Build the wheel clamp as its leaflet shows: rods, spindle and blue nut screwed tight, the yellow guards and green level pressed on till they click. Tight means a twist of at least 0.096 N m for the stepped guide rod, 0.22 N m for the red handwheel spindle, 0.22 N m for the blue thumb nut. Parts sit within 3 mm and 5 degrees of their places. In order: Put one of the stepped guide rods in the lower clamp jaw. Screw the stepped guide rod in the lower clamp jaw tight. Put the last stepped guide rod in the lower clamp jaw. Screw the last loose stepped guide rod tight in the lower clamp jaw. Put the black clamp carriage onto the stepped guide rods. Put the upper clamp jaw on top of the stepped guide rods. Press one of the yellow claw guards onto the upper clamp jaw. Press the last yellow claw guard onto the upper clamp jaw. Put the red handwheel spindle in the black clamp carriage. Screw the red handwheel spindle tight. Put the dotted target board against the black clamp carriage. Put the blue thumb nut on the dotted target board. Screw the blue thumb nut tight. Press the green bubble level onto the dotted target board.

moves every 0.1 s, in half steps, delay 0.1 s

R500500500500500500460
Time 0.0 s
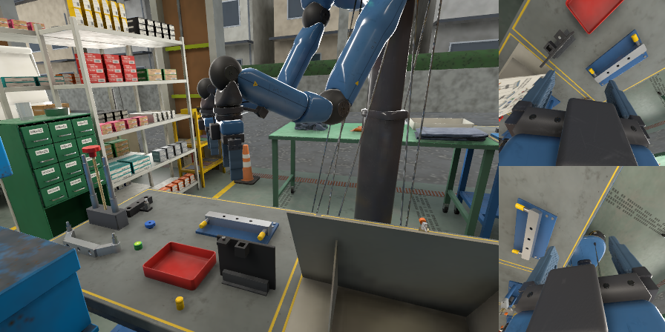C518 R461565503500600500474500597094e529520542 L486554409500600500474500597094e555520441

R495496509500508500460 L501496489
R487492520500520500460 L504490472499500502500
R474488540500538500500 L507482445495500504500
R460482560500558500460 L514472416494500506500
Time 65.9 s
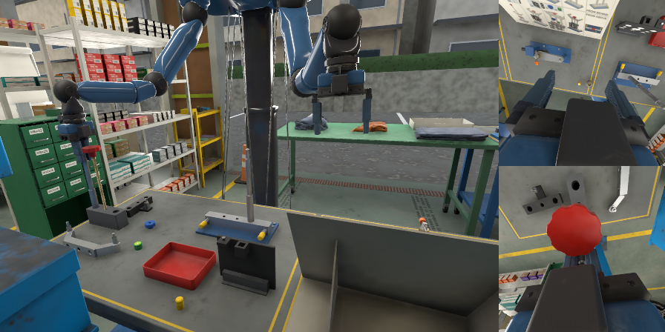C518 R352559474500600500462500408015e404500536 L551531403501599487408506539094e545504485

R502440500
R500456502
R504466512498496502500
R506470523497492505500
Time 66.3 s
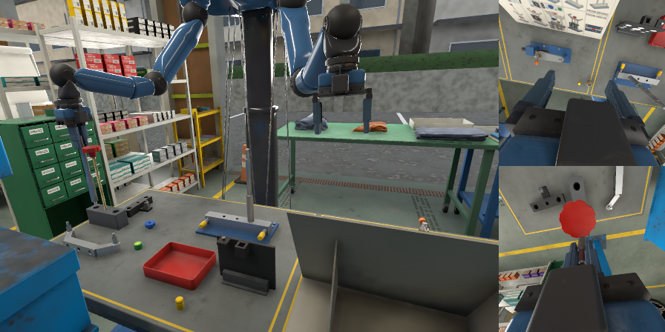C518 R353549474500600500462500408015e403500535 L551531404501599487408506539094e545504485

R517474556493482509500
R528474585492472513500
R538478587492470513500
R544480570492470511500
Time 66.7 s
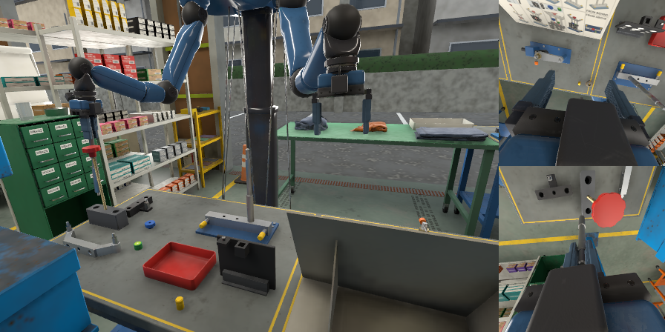C518 R357543488492600494477493403015e411509546 L551531403501599487408506539094e545504485

R554486544495466509500
R564492518499462506500
R579496487499458504500
R594500465501456504500
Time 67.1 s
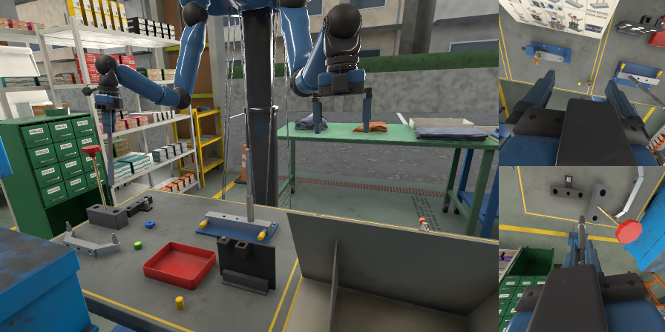C518 R370541495489599488504489401015e421517557 L551531404501599487408506539094e545504485

R605504448504454501500
R613508437506454499500
R615508435504454499500
R614508439504456499500
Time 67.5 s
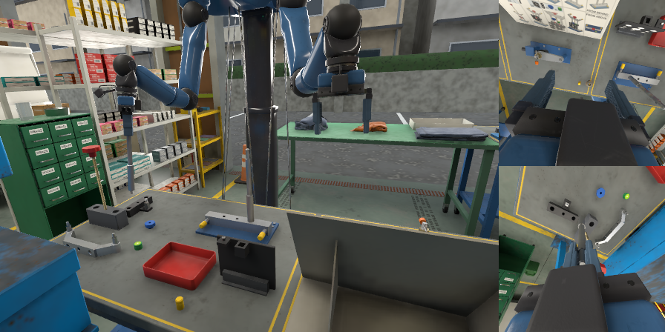C518 R393543483492599488538492408015e429518556 L551531404501599487408506539094e545504485

R614508443506458499500
R615508445506458499500
R617506449506458499500
R622506452506458499500
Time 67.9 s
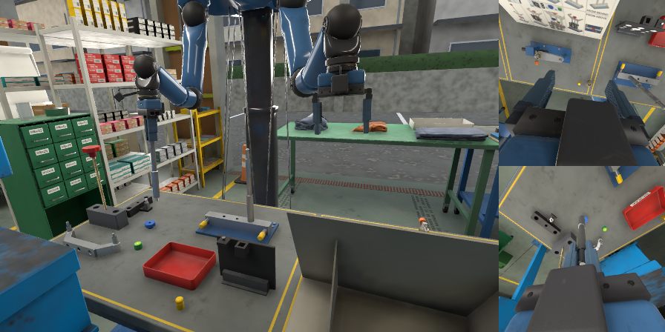C518 R418546471496600492566496425015e435517550 L551531404501599487408506539094e545504485

R622506456504458499500
R623508460504458499500
R626508463506460497500
R624506468506460497500
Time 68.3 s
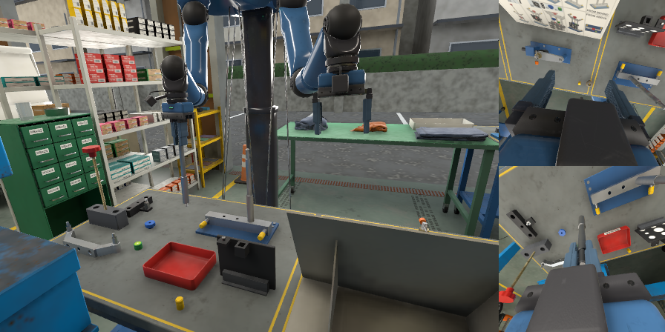C518 R445548462498600495586499449015e442514542 L551531404501599487408506539094e545504485

R619506474506460499500
R606508479504464499500
R575516486502476500500
R539522494502488500500
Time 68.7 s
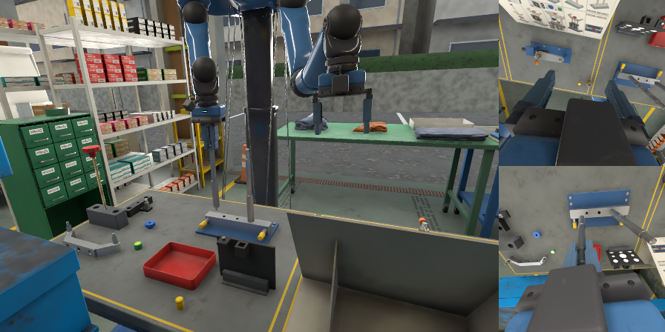C518 R469551456500600499597500475015e452509534 L551531403501599487408506539094e545504485

R514514500
R502502500
hold
hold
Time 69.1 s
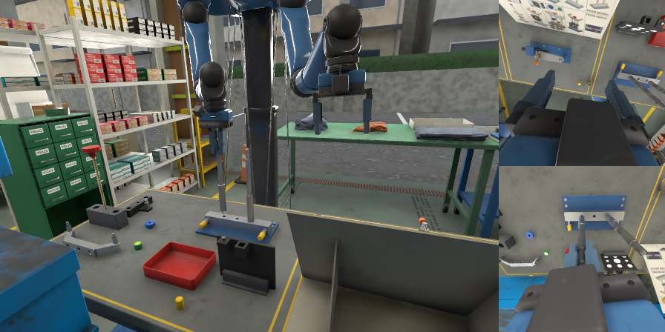C518 R472554456500600500598500478015e454508533 L551531404501599487408506539094e545504485

hold
R500500502
R500506502
R498508502
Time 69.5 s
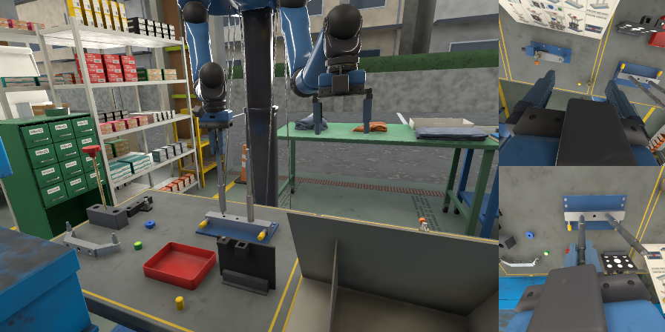C518 R472555456500600500598500478015e454508533 L551531404501599487408506539094e545504485

R498506500
R498508502
R500508502
R500508502
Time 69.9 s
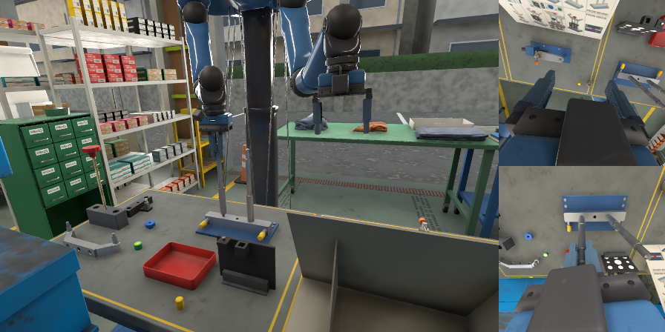C518 R472557456500600500598500478015e454508533 L551531404501599487408506539094e545504485

R500506500
hold
hold
hold
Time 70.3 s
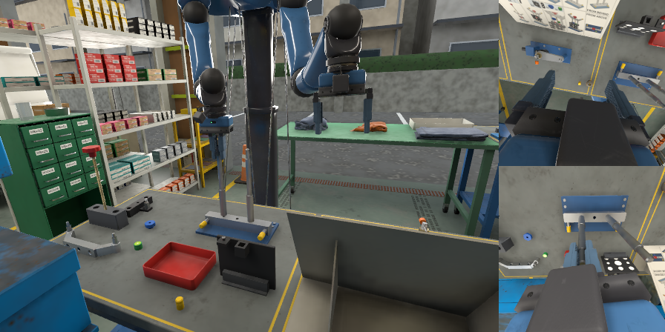C518 R472558456500600500598500478015e454508533 L551531404501599487408506539094e545504485

hold
R498498502
R498496502500506500500
R496496503500544500500
R496496503500586500500
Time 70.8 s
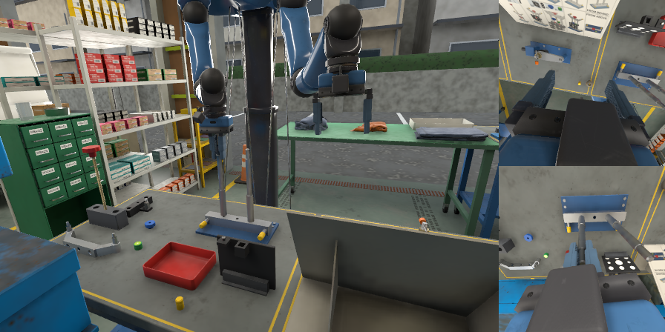C518 R472558456500600500597500476015e454508533 L551531404501599487408506539094e545504485

R498496502500606500500
R498496502500610500500
R498496502500610500500
R498496502500610500500
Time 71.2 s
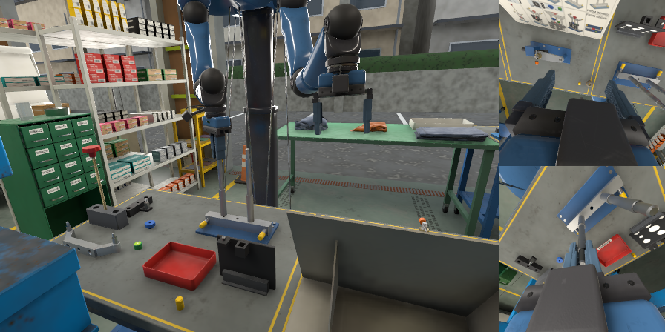C518 R472559456500600500548500413015e454508534 L551531404501599487408506539094e545504485

R498496502500610500500
R498496502500610500500
R498496502500610500500
R498496502500612500500
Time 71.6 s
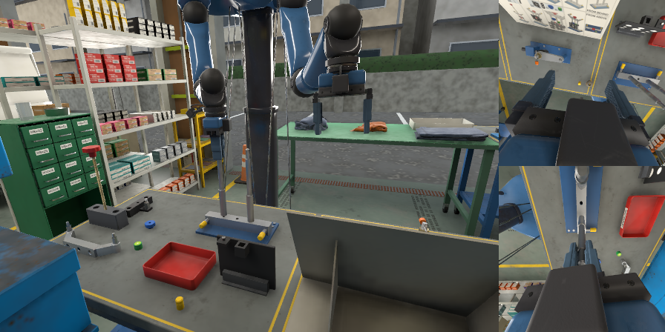C518 R472559456500600500469500405015e454508534 L551531403501599487408506539094e545504485

R498496500500610500500
R498496500500610500500
R498496500500610500500
R498496500500610500500
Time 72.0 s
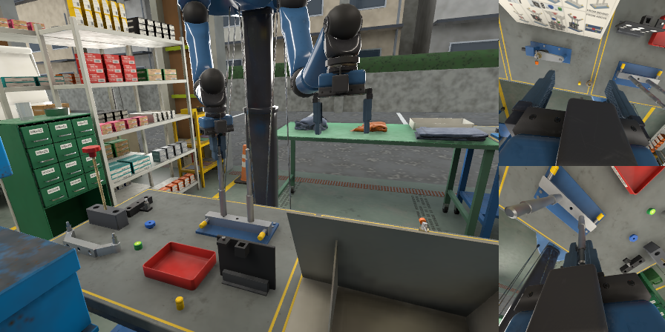C518 R472559456500600500409500459015e454508534 L551531404501599487408506539094e545504485

R498496500500610500500
R498496500500610500500
R496496501500610500500
R496496501500610500500
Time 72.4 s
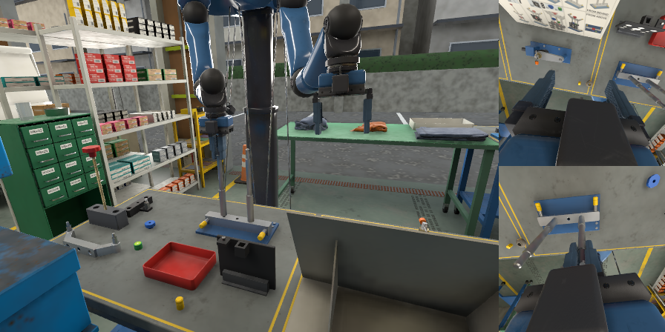C518 R472559456500600500408500539015e454508534 L551531404501599487408506539094e545504485

R496496501500610500500
R496496501500610500500
R496496501500610500500
R496496501500610500500
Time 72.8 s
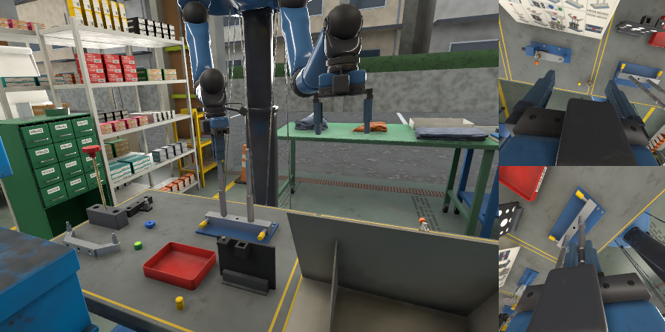C518 R472559456500600500467500594015e454508534 L551531404501599487408506539094e545504485

R496496503500610500500
R496496503500612500500
R496496503500610500500
R496496503500602500500
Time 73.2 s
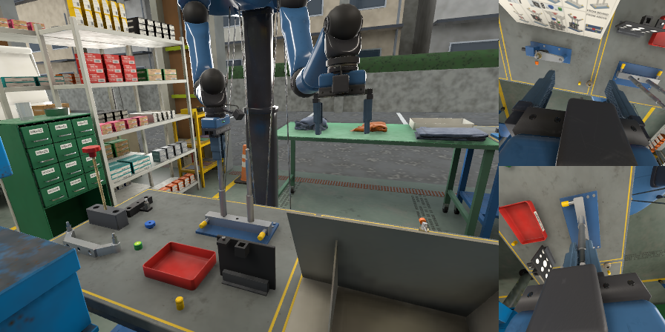C518 R472559456500600500547500588015e454508534 L551531403501599487408506539094e545504485

R496496503500564500500
R496496503500524500500
hold
hold
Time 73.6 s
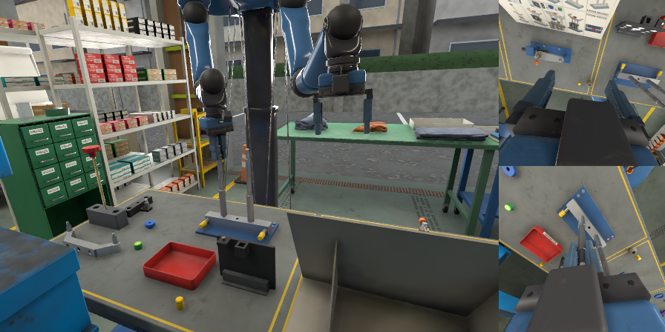C518 R472559456500600500577500564015e454508534 L551531403501599487408506539094e545504485

R498496502
hold
hold
hold
R498498502500500500514
R498498502500500500509
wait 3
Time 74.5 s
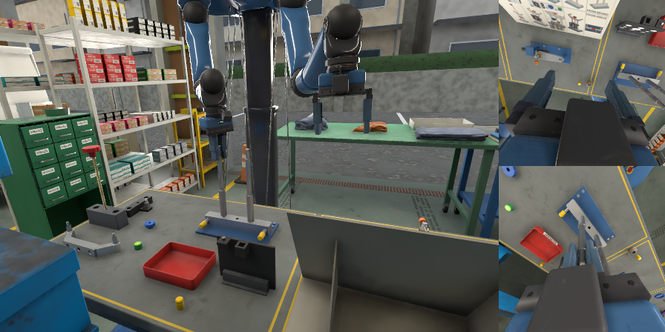C518 R472559456500600500577500564024e454508534 L551531404501599487408506539094e545504485

hold
R500500500500496500500
R500500500500462500500
R500500500500420500500
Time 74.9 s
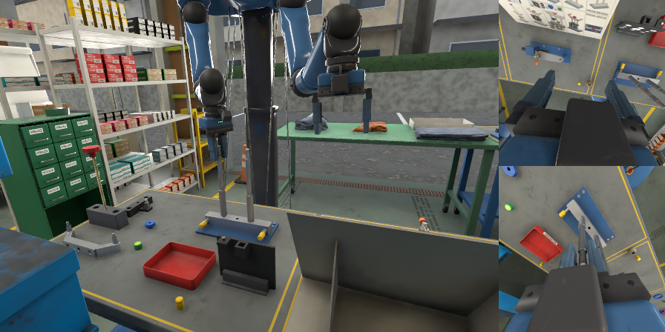C518 R472559456500600500574500567024e454508534 L551531404501599487408506539094e545504485

R498500502500398500500
R498498502500392500500
R500498500500390500500
R500498500500390500500
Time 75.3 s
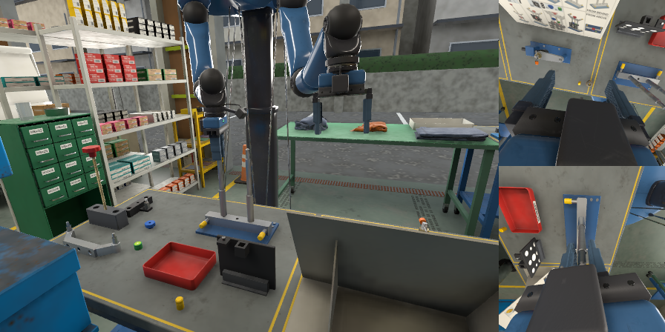C518 R472559456500600500517500599024e454508534 L551531404501599487408506539094e545504485

R500500500500392500500
R500500500500392500500
R500500500500390500500
R500498502500390500500
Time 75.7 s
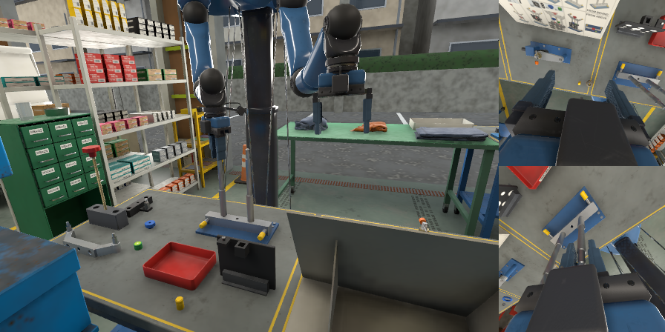C518 R472559456500600500431500572024e454508534 L551531404501599487408506539094e545504485

R500498502500392500500
R500500500500392500500
R500500500500392500500
R500498500500392500500
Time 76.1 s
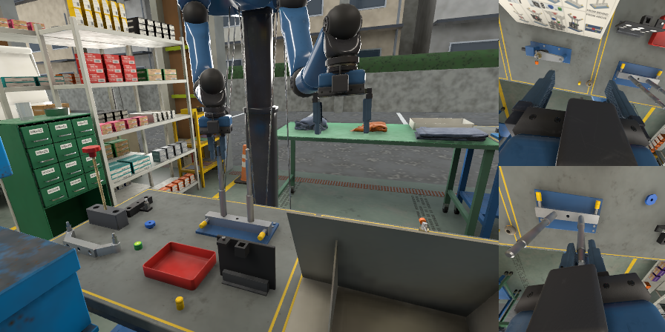C518 R472559456500600500400500498024e454508534 L551531404501599487408506539094e545504485

R500498500500390500500
R500500500500390500500
R500500502500392500500
R500498502498392500500
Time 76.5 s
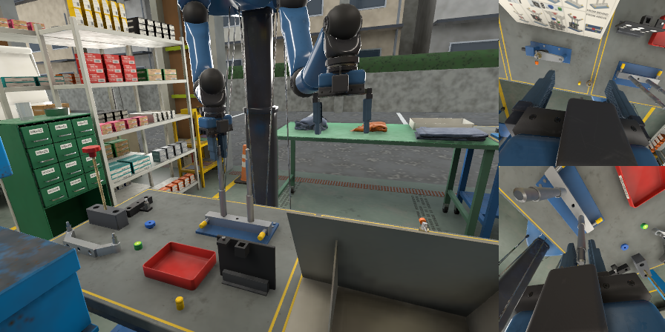C518 R472559456500600500433500425024e454508533 L551531404501599487408506539094e545504485

R500498500498390500500
R500500500500390500500
R500500500500392500500
R500498500500392500500
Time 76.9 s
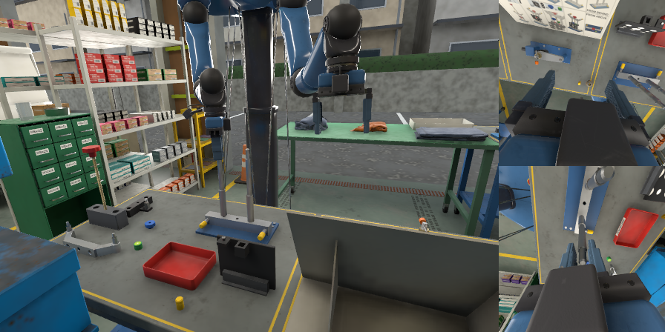C518 R472558456500600500500500400024e454508534 L551531404501599487408506539094e545504485

R500498500500392500500
R500500500500392500500
R500500502500390500500
R500498502498394500500
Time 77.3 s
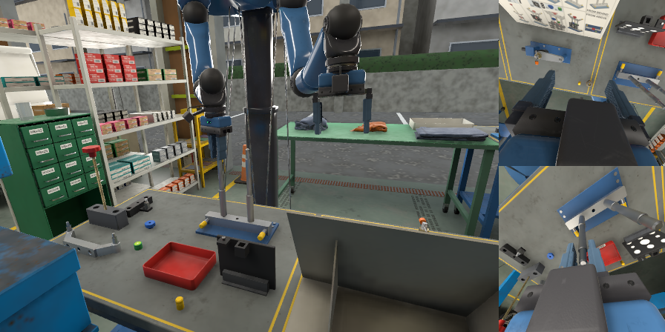C518 R472558456500600500573500432024e454508533 L551531404501599487408506539094e545504485

R500498500498428500500
R500500500500472500500
hold
R500500500500500500476
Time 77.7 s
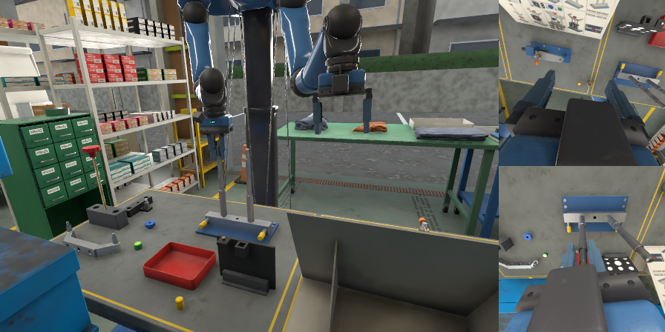C518 R472558456500600500598500478024e454508534 L551531404501599487408506539094e545504485

hold
hold
hold
hold
hold
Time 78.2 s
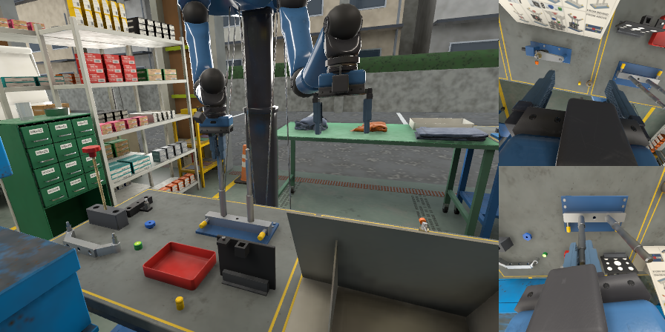C518 R472558456500600500598500479016e454508534 L551531404501599487408506539094e545504485

R496498503500504500500
R498498502500538500500
R498498502500580500500
R498498502500604500500
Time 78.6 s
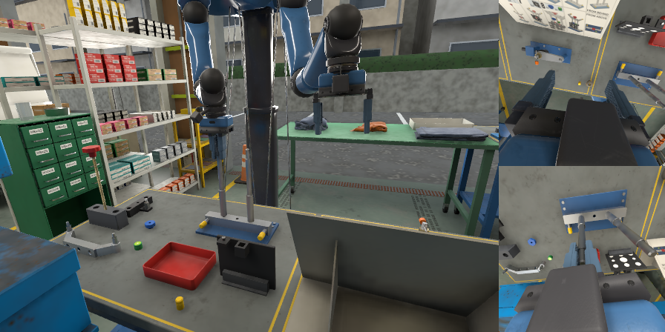C518 R472558456500600500591500459015e454508534 L551531404501599487408506539094e545504485

R498498502500610500500
R498498502500610500500
R496498503500608500500
R496498503500608500500
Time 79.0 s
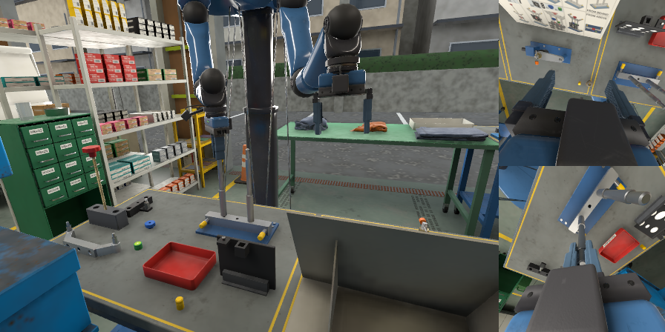C518 R472559456500600500533500406015e454508534 L551531404501599487408506539094e545504485

R496498503500610500500
R498498502500610500500
R498498502500610500500
R496498503500610500500
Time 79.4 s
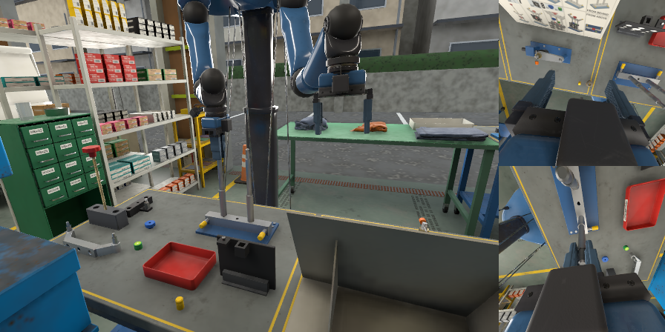C518 R472559456500600500453500412015e454508534 L551531404501599487408506539094e545504485

R496498503500610500500
R496498503500610500500
R496498503500610500500
R496498503500610500500
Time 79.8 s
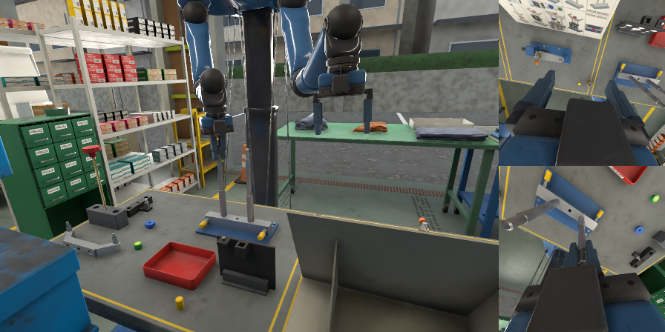C518 R472559456500600500403500475015e454508534 L551531404501599487408506539094e545504485

R496498503500610500500
R498498502500610500500
R498498502500610500500
R496498503500610500500
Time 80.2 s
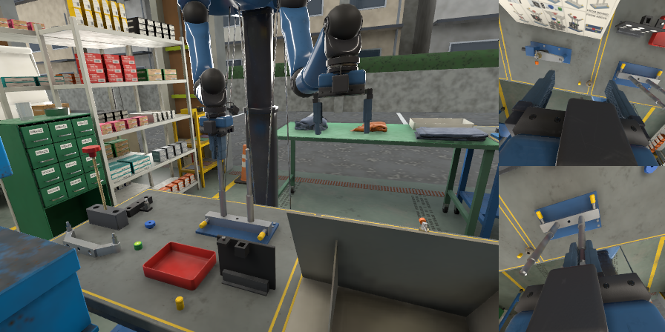C518 R472559456500600500416500554015e454508534 L551531404501599487408506539094e545504485

R496498503500610500500
R496498503500610500500
R496498503500610500500
R496498503500608500500
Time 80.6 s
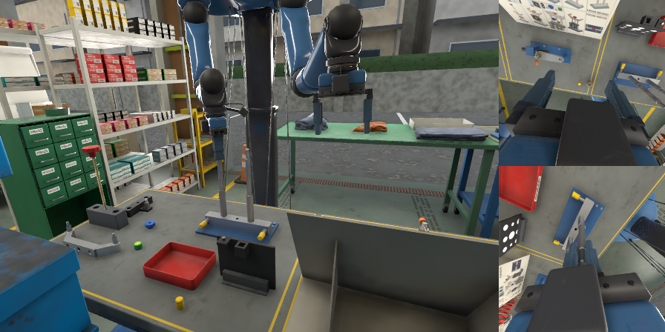C518 R472559456500600500483500599015e454508534 L551531404501599487408506539094e545504485

R496498503500610500500
R496498503500610500500
R496498503500606500500
R496498503500572500500
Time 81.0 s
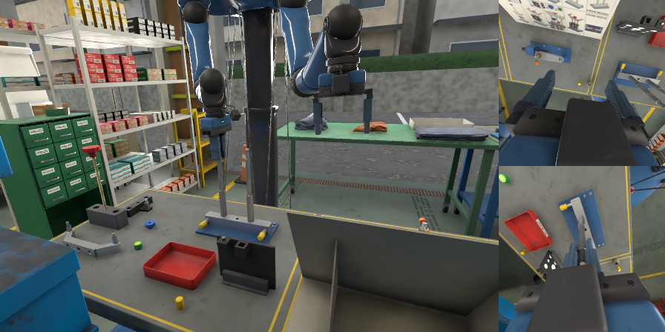C518 R472559456500600500561500579015e454508534 L551531404501599487408506539094e545504485

R496498503500530500500
hold
hold
R498498502
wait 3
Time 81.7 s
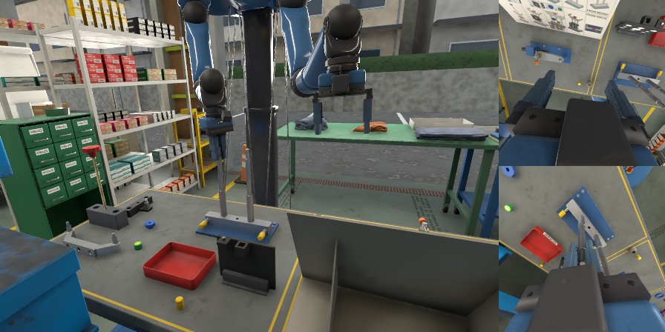C518 R472559456500600500577500563015e454508534 L551531404501599487408506539094e545504485

R498498502500500500515
R498498502500500500509
hold
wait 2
R500500500
